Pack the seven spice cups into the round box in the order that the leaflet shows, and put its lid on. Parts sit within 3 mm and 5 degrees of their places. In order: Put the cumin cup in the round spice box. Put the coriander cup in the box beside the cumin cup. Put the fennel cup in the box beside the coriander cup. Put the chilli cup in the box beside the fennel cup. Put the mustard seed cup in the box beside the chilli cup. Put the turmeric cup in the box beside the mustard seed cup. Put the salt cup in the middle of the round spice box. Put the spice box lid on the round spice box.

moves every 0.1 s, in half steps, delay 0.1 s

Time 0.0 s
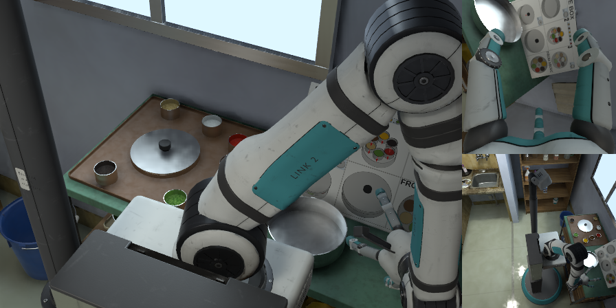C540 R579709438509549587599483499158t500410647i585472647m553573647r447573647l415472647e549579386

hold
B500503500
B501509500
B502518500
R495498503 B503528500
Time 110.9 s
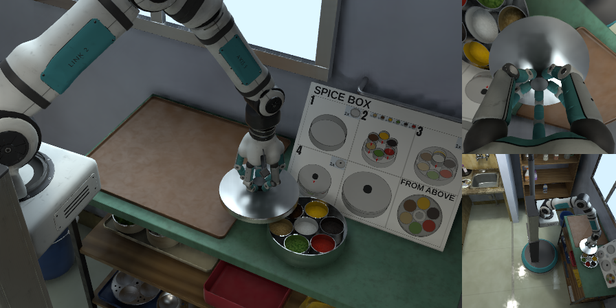C540 R518746512500600500437500578027t500480645i520494645m513518645r487518645l480494645e466602481

R580498440
R576500445
R568504451
R548508464
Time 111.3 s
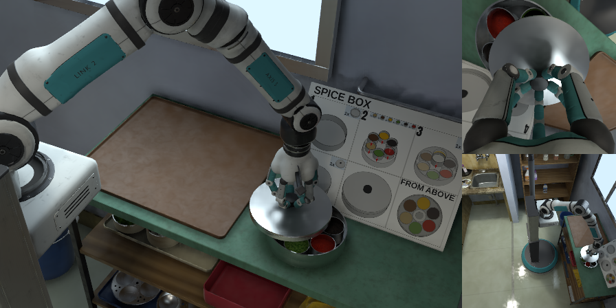C540 R537746500500600500438500578027t500480645i520494645m513518645r487518645l480494645e474608473

R530508476
R514504488
hold
hold
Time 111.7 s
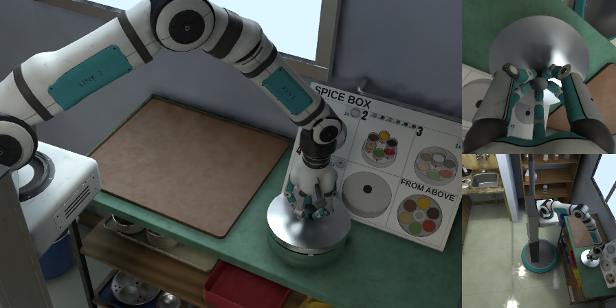C540 R545748494500600500438500578027t500480645i520494645m513518645r487518645l480494645e478612470

hold
hold
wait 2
R494496502
hold
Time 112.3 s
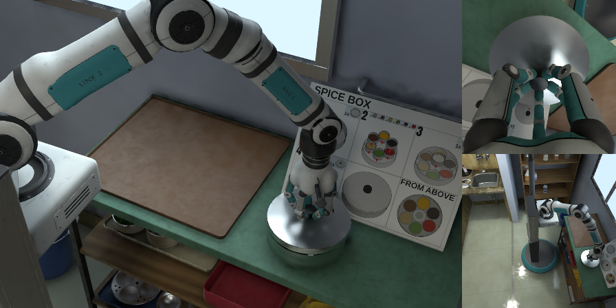C540 R545748494500600500438500578027t500480645i520494645m513518645r487518645l480494645e478612470

hold
hold
R496502498
R496508498
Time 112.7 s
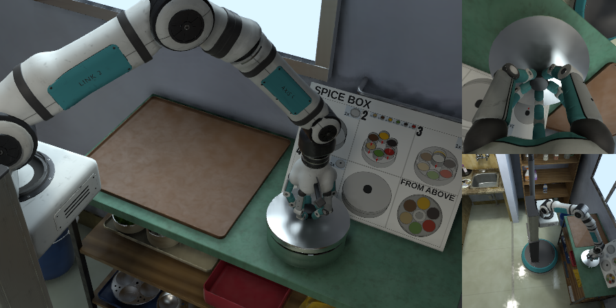C540 R545748494500600500438500578027t500480645i520494645m513518645r487518645l480494645e478612470

R497512499
R499512498
R497512499
R497512499
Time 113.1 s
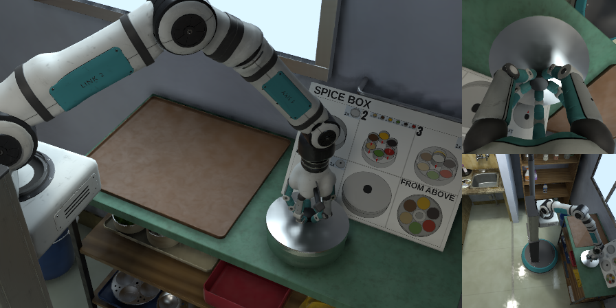C540 R545752494500600500438500578027t500480645i520494645m513518645r487518645l480494645e479614471

R497510499
R497506499
R497502499
R497502499
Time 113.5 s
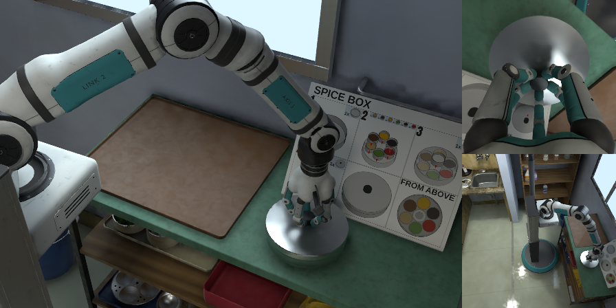C540 R544754494500600500438500578027t500480645i520494645m513518645r487518645l480494645e479616471

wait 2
Rt500509495i486505493m490489493r509489493l513504493
Rt500501500i499500500m500499500r500499500l501500500
Rt500499500i501500500m500501500r500501500l499500500
hold
Rt500499499i500500499m500500499r500500499l500500499
Ri501500500m500500499r499500500l499500500
Rt500495500i505498500m503504500r497504500l496499500
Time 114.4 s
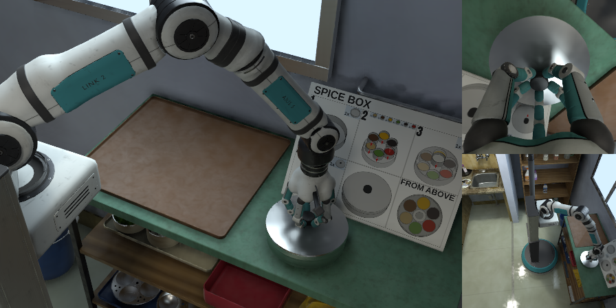C540 R544755494500600500438500578031t500477645i522493646m514520646r486520645l478493645e480617471

Rt500490500i509497500m506508500r494508500l490497500
Rt500491501m506508501r495508501l491497501
Ri505498501m503504501r497504501l494498501
hold
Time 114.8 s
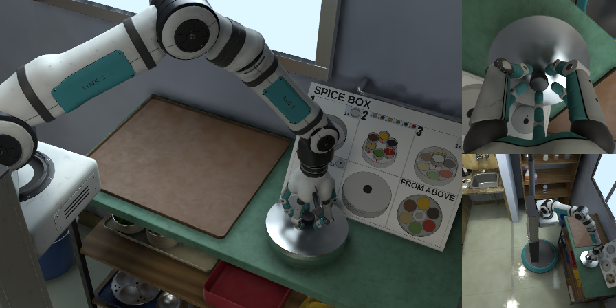C540 R544755494500600500438500578049t500468646i530491646m519526646r481526646l470490646e480617471

hold
R499490498
R499478498
R493460497502500499500
R488442496502500496500
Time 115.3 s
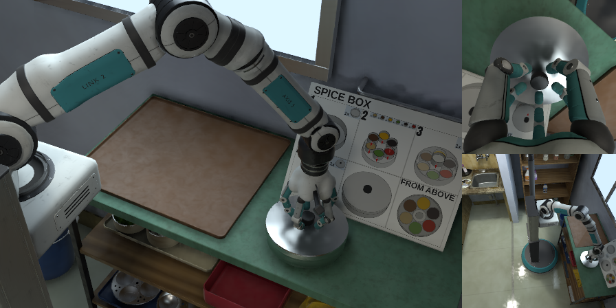C540 R545753494500600500438500578050t500467646i531490647m519527646r481527646l469490646e479615471

R480428492504500488500
R469422489506498480500
R460426486508500476500
R457434485510500475500
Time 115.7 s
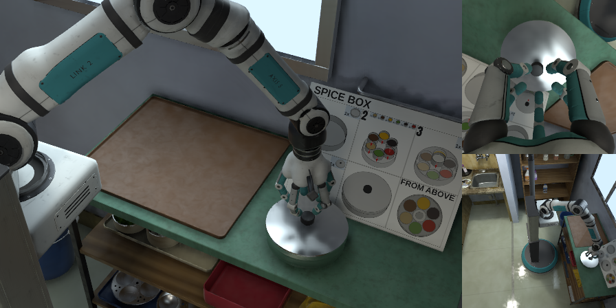C540 R541739493509600503438503578050t500467646i531490647m519527646r481527646l469490646e471600468

R460444486510500475500
R460456486510500475500
R460468486508500476500
R465478487507500478500
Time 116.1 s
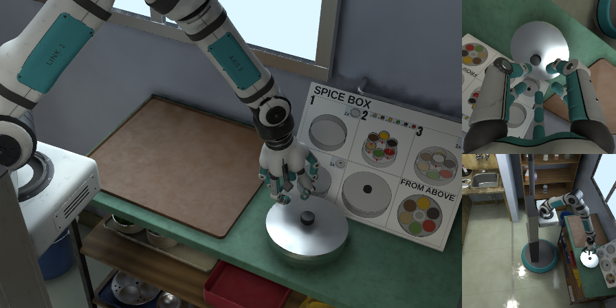C540 R533727490529595510439510579050t500467646i531490647m519527646r481527646l469490646e458585463

R476486492506500484500
R490494495
R496500498
hold
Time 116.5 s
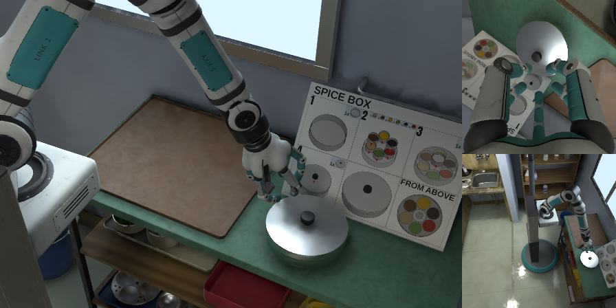C540 R528723488540591514440514579050t500467646i531490647m519527646r481527646l469490646e452580461

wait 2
R499498498
hold
R501500497
hold
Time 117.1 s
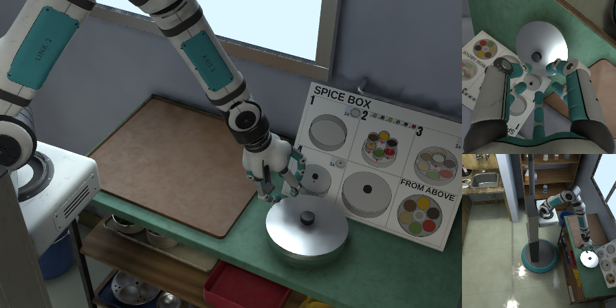C540 R528723488539591514440514579050t500467646i531490647m519527646r481527646l469490646e452580461

hold
hold
hold
hold
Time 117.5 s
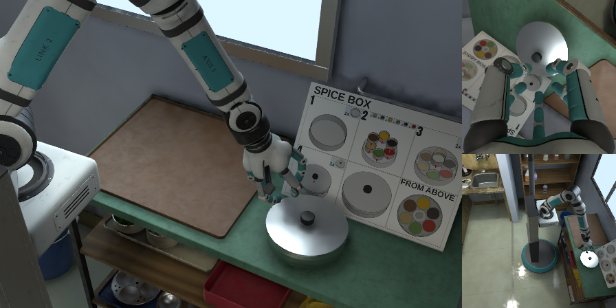C540 R528724488539591514440514579050t500467646i531490647m519527646r481527646l469490646e452581461

hold
hold
hold
hold
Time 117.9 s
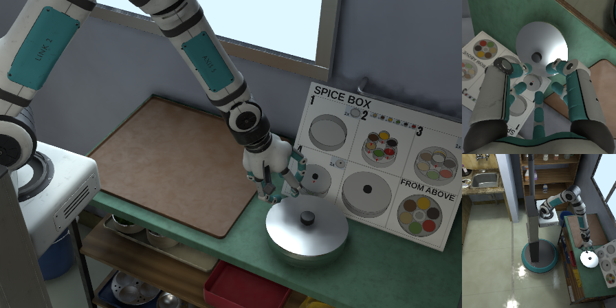C540 R528724488539591514440514579050t500467646i531490647m519527646r481527646l469490646e452581461

done
